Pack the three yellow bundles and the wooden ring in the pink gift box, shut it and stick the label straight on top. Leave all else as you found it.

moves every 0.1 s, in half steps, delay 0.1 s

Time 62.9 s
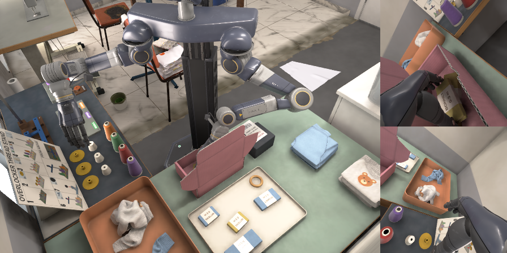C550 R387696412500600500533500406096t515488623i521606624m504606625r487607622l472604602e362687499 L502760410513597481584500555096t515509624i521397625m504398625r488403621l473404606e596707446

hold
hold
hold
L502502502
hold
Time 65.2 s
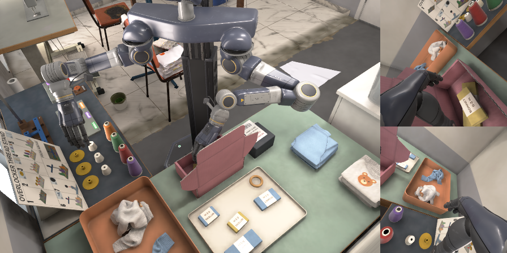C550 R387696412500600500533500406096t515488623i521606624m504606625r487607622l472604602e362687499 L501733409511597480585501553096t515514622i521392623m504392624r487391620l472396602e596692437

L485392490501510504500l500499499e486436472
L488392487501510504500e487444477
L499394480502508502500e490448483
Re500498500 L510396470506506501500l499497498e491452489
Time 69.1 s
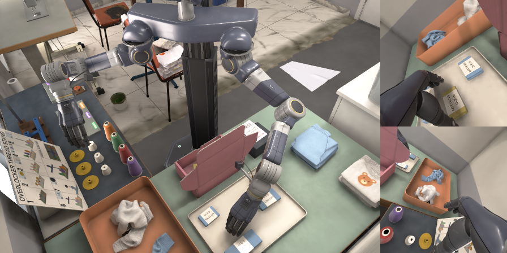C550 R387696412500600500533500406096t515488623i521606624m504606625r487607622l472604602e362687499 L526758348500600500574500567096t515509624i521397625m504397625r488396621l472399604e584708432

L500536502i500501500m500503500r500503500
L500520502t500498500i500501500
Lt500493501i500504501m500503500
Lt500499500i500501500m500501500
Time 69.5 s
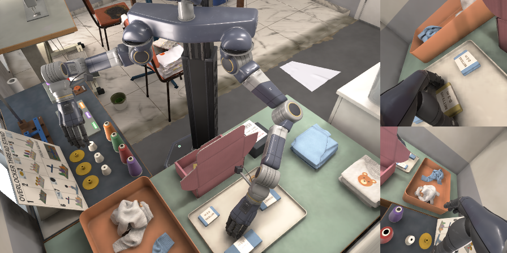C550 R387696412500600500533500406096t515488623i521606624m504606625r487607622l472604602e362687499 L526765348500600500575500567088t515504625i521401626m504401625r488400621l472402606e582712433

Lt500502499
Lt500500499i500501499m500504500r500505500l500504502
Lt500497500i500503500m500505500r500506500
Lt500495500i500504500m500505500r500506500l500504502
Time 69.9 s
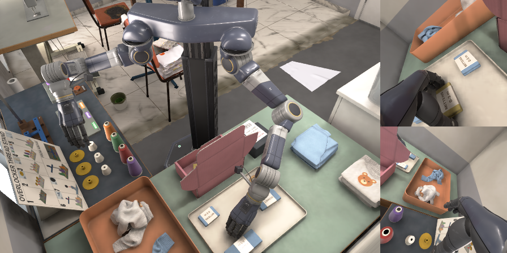C550 R387696412500600500533500406096t515488623i521606624m504606625r487607622l472604602e362687499 L526765348500600500575500567084t515502624i521403625m504404625r488403621l472404607e582712433

Lt500495500i500505500m500505500r500506500l500504502
Lt500496500m500505500r500506500l500504502
Lt500496500i500504500m500505500r500506500l500505501
Lt500501500i500504500m501500500r500505500l500505500
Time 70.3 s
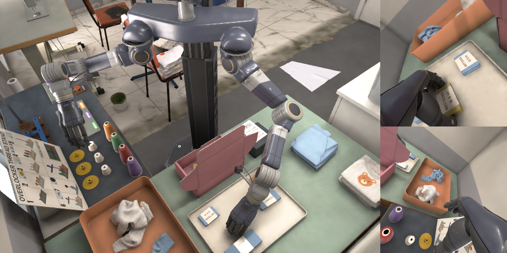C550 R387696412500600500533500406096t515488623i521606624m504606625r487607622l472604602e362687499 L526765348500600500575500567074t515497624i521408626m504409625r488411621l472410609e582712433

Li500504500m500499500r500500501l500505500
Li500499500r500499500l500505500
Lt500493500i501500500m500502500r500501500l500498500
Lt500489500i500503500m500503500r500501500
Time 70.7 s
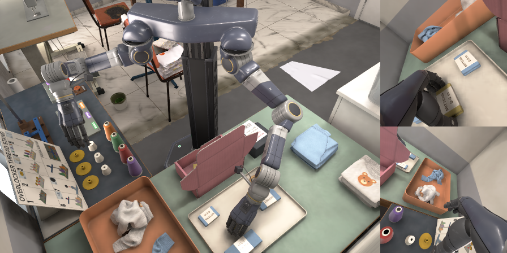C550 R387696412500600500533500406096t515488623i521606624m504606625r487607622l472604602e362687499 L526765348500600500575500567075t515499624i521410626m504409625r488412622l472417609e582712433

Lt500487500i500506500m500504500r500502500
hold
Lt500488500i500508500m500505499l500502500
hold
Lm500505500
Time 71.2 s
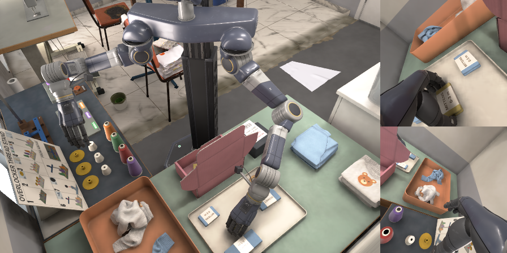C550 R387696412500600500533500406096t515488623i521606624m504606625r487607622l472604602e362687499 L526765348500600500575500567071t515496624i521411625m504411625r487412622l472415609e582712433

Lr500502500
L500496502
L500476502
L501448504
L502420512500502502500e522464495
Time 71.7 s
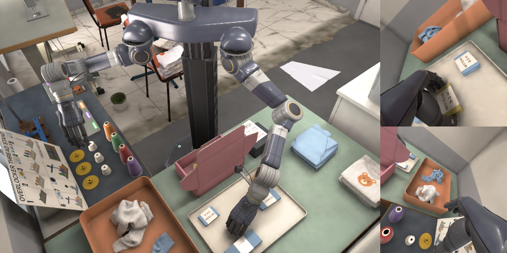C550 R387696412500600500533500406096t515488623i521606624m504606625r487607622l472604602e362687499 L526763348500600500574500567071t515497624i521411625m504411625r487412622l472415609e583711433

L503402522500504502500
L506396533498504502500
L505396540499506504500
L505398542499508504500e527458509
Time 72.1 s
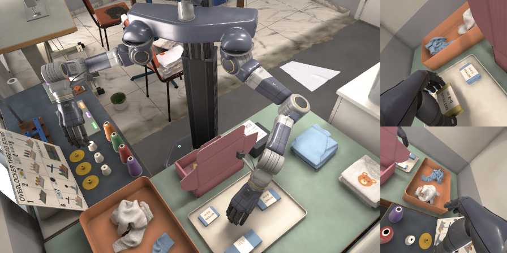C550 R387696412500600500533500406096t515488623i521606624m504606625r487607622l472604602e362687499 L527743352499600499576501565071t515497624i521411625m504411625r487412622l472415609e588704433

L505398542498506502500
L505398542500506502500
L505398542501506504500
L504398544499506504500e517456506
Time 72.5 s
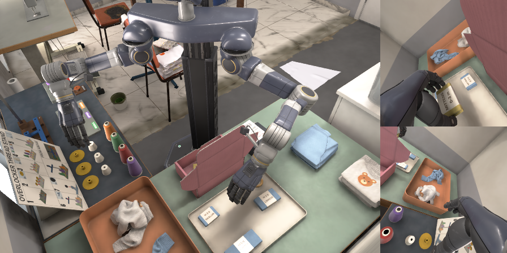C550 R387696412500600500533500406096t515488623i521606624m504606625r487607622l472604602e362687499 L528721361497600498579504561071t515497624i521411625m504411625r487412622l472415609e594695436

L500400546499506504500e517450506
L493404553500506502500
L484410561500504500500
L476416566
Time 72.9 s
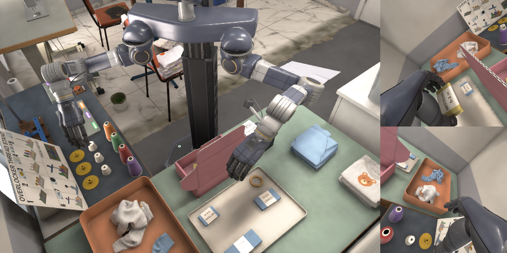C550 R387696412500600500533500406096t515488623i521606624m504606625r487607622l472604602e362687499 L528700371494600497581506558071t515497624i521411625m504411625r487412622l472415609e598685438

L469424573500500498500e506450503
L460436578499498496500e502444502
L452450583499498494500e498444498
L442476584499496492500e495452495
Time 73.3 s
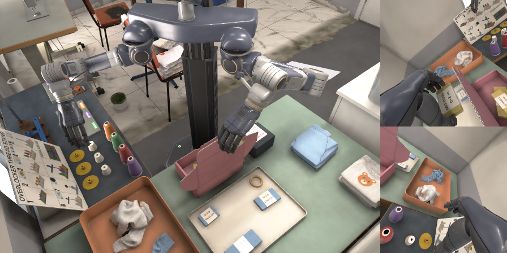C550 R387696412500600500533500406096t515488623i521606624m504606625r487607622l472604602e362687499 L521683386496600496581505558071t515497624i521411625m504411625r487412622l472415609e599675439

L436506583501494492500e489456489
L435536575501492492500e486466484
L442560564501494494500t499487500r501502500e484478482
L452580551501496496500
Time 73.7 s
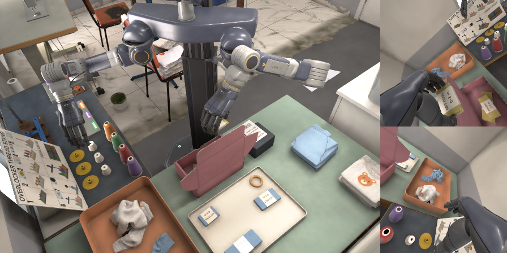C550 R387696412500600500533500406096t515488623i521606624m504606625r487607622l472604602e362687499 L508684403503600496579500561071t515497624i521411625m504411625r487412622l472415609e597665437

L462592537501498496500
L475600523
L486604514502502502500e499544494
L499606504503506504500e513560510
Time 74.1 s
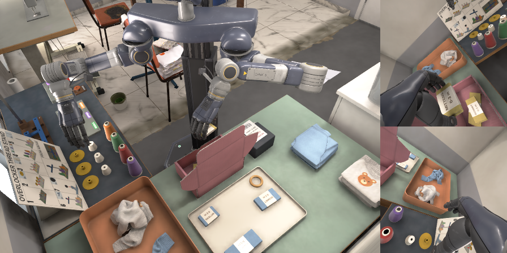C550 R387696412500600500533500406096t515488623i521606624m504606625r487607622l472604602e362687499 L500700411507600496578497563071t515496624i521411625m504411625r488412622l472415609e594667432

L510606497503508506500e520574528
L515604492503508508500e526582541
L519600489501508506500e522574546
L515580492501508504500
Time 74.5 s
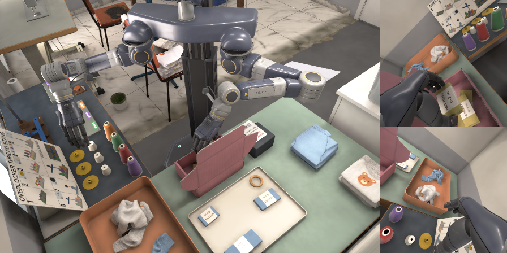C550 R387696412500600500533500406096t515488623i521606624m504606625r487607622l472604602e362687499 L500727411503600499581498559071t515496624i521411625m504411625r488412622l472415609e598682437

L511556494501506504500
L506528497
L502508500
hold
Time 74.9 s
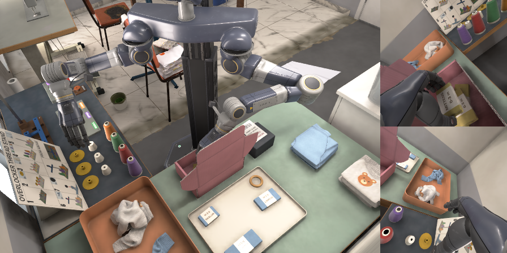C550 R387696412500600500533500406096t515488623i521606624m504606625r487607622l472604602e362687499 L502740410500600500583500555071t515496624i521411625m504411625r488412622l472415609e601691444

hold
L502524502
L502548502
L500558502
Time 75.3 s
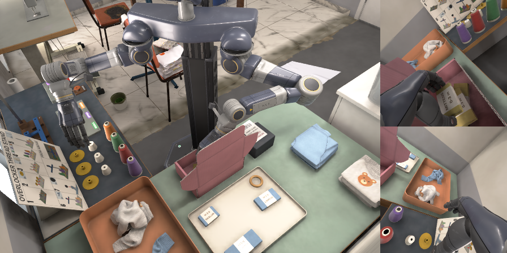C550 R387696412500600500533500406096t515488623i521606624m504606625r487607622l472604602e362687499 L502744410500600500583500555071t515496624i521411625m504411625r488412622l472415609e600692444

L500558502
L500550502e495524507
L500536502e497516504
L500518502t501487500i499507500r500502500e498508502
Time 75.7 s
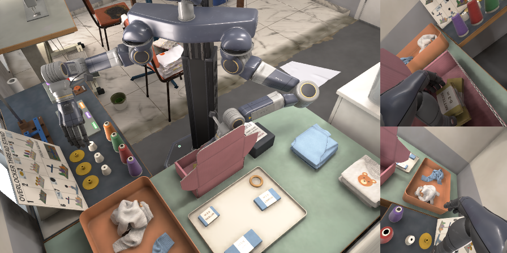C550 R387696412500600500533500406096t515488623i521606624m504606625r487607622l472604602e362687499 L502755410500600500583500555071t515496624i521411625m504411625r488412622l472415609e599699447

L502506502
hold
hold
Lt500490500i500505500m500503499
Lt500497500i500502500m500501500r500501500
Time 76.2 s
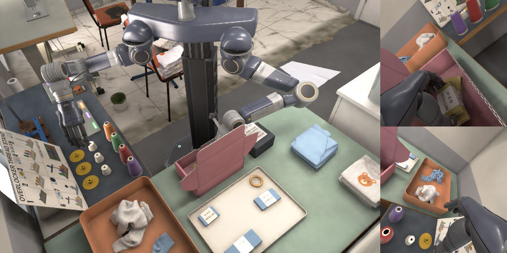C550 R387696412500600500533500406096t515488623i521606624m504606625r487607622l472604602e362687499 L502757410500600500583500555071t516497624i521411625m504411625r488412622l472415609e599700447

Lt500501500i500499500m500499500r500499500l500499500
Lt500502500i500498500m500498500r500497500l500497500
Lt500503500i500497500m500496500r500496500
Lt500503500i500496500m500496500r500496500
Lr500496500l500493498
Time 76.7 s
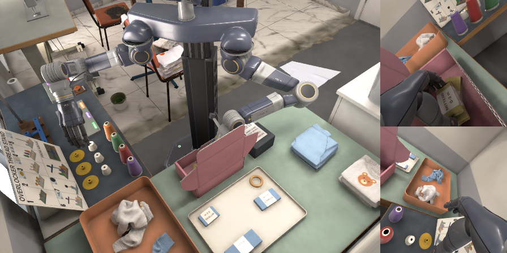C550 R387696412500600500533500406096t515488623i521606624m504606625r487607622l472604602e362687499 L502757410500600500583500555077t515500624i521408625m504408625r488409622l472412609e599700447

Lr500497500l500492498
L500496502
L500474502t500499500
L500448502
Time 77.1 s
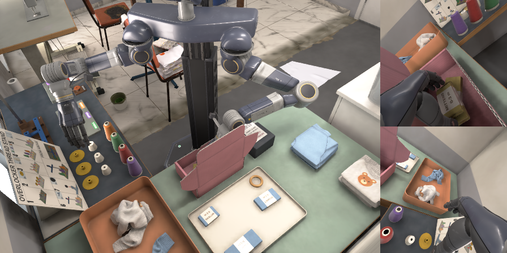C550 R387696412500600500533500406096t515488623i521606624m504606625r487607622l472604602e362687499 L502756410500600500583500555081t515502624i521406625m504406625r488406622l472405607e599700447

L501420504
L501398508
L502390512498502500500e508434483
L502390514496506501500e509430489
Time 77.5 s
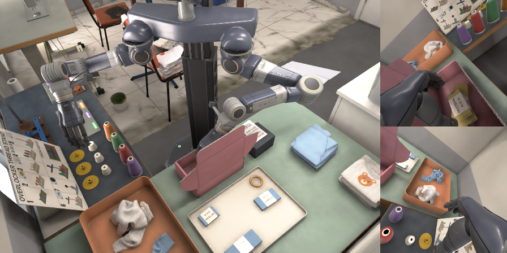C550 R387696412500600500533500406096t515488623i521606624m504606625r487607622l472604602e362687499 L503737410500600499583501555080t515501624i521406625m504406625r488405622l472406607e601692444

L502388516494508501500
L504388518494508499500
L512390513496508499500
Re500500500 L519392504496508499500e505452509
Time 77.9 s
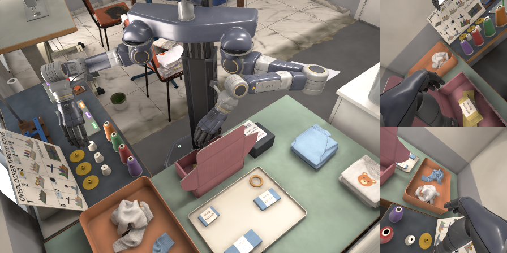C550 R387696412500600500533500406096t515488623i521606624m504606625r487607622l472604602e362687499 L503713413500600495586503550080t515501624i521406625m504406625r488405622l472406607e602678443

L533396492494506499500e506460517
L546402482494504497500e509470521
L559412470494502497500e509480523
L569424461495502495500
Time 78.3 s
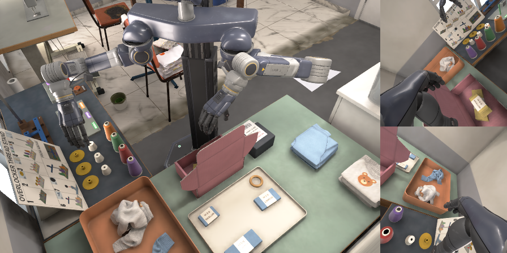C550 R387696412500600500533500406096t515488623i521606624m504606625r487607622l472604602e362687499 L511692411502599490589503546080t515501624i521406625m504406625r488405622l472406607e604669446

L580448449497502494500
L588474444497504496500e509518519
L590508444497504496500e511530525
L584538451499502496500
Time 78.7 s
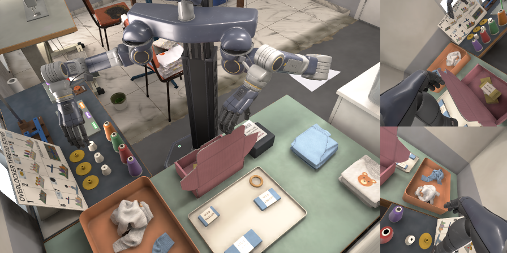C550 R387696412500600500533500406096t515488623i521606624m504606625r487607622l472604602e362687499 L528682399504599487590502544080t515501624i521406625m504406625r488405622l472406607e606670451

L569566461502504498500
L557586470504506499500
L546598478504506501500e499566522
L538602485504504501500e497560527
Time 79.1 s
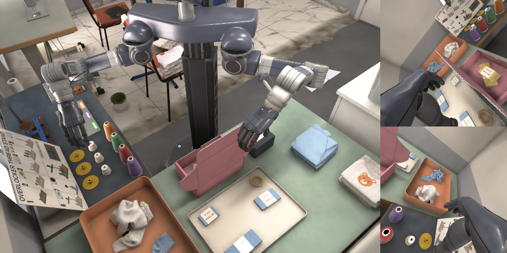C550 R387696412500600500533500406096t515488623i521606624m504606625r487607622l472604602e362687499 L543698391504599489591501541080t515501624i521406625m504406625r488405622l472406607e607683456

L531604490504504501500e493562523
L524606495506506501500e491562523
L516606500506506501500e487560522
L511608505504506503500e483560522
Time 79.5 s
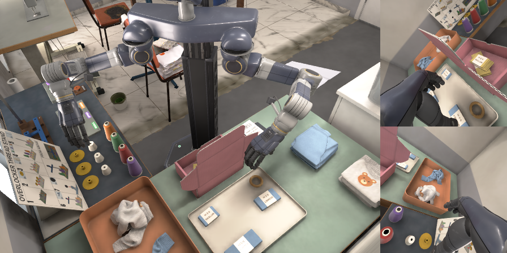C550 R387696412500600500533500406096t515488623i521606624m504606625r487607622l472604602e362687499 L549722388502600494593500537080t515501624i521406625m504406625r488405622l472406607e606697461

L505608509505506505500e481558523
L504602512506506503500e481552521
L501584510504504503500e482538514
L501560508502504502500
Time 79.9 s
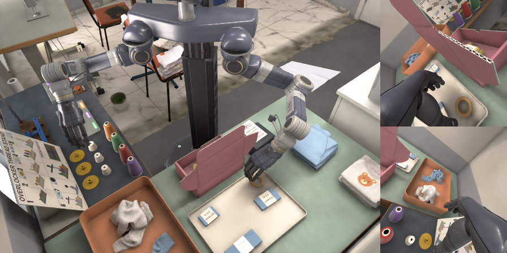C550 R387696412500600500533500406096t515488623i521606624m504606625r487607622l472604602e362687499 L550745390499600498594501533080t515501624i521406625m504406625r488405622l472406607e602709466

L501530506
L501508504500500500500
hold
hold
